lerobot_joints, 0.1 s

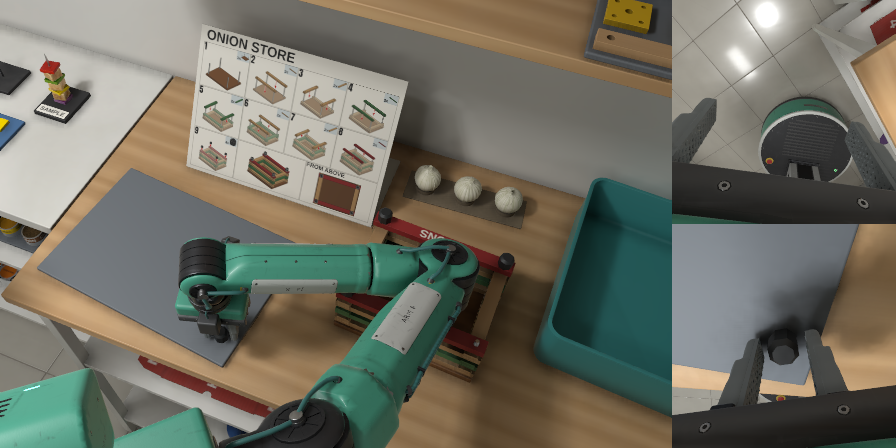R joints 58 54 -67 131 -107 99 101, 417 -220 30, -1 0 -100, -49 -87 0, 36. L joints 100 42 -89 88 97 -98 47, 646 252 211, 0 0 -100, 0 -100 0, 110. Torso joints 617. Base. Camera -114 -180 1060, 52 -25 -81, -40 -91 2
{"right_j1.pos": 57.6, "right_j2.pos": 54.1, "right_j3.pos": -67.4, "right_j4.pos": 131.4, "right_j5.pos": -106.7, "right_j6.pos": 98.8, "right_j7.pos": 101.4, "right_grip.pos": 33, "left_j1.pos": 99.5, "left_j2.pos": 42.2, "left_j3.pos": -88.7, "left_j4.pos": 88.3, "left_j5.pos": 96.8, "left_j6.pos": -97.8, "left_j7.pos": 46.6, "left_grip.pos": 100, "t1.pos": 617.2, "forward.pos": 0.0, "left.pos": 0.0, "turn_left.pos": 0.0}

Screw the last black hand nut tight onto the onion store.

{"right_j1.pos": 57.0, "right_j2.pos": 54.2, "right_j3.pos": -67.7, "right_j4.pos": 131.4, "right_j5.pos": -107.4, "right_j6.pos": 98.4, "right_j7.pos": 101.3, "right_grip.pos": 33, "left_j1.pos": 99.5, "left_j2.pos": 42.2, "left_j3.pos": -88.7, "left_j4.pos": 88.3, "left_j5.pos": 96.8, "left_j6.pos": -97.8, "left_j7.pos": 46.6, "left_grip.pos": 100, "t1.pos": 617.2, "forward.pos": 0.0, "left.pos": 0.0, "turn_left.pos": 0.0}
